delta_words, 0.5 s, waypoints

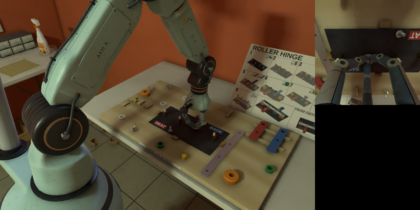R 131 584 703, 0 100 0, -31 0 95, 16, tips 0 -13 146, 16 8 147, -16 8 147. Base. Camera 650, -2 57 82, 100 4 0

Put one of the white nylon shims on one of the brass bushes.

R down 13 ccw 1 close 15t500504498i491496496m509496496 B500500500
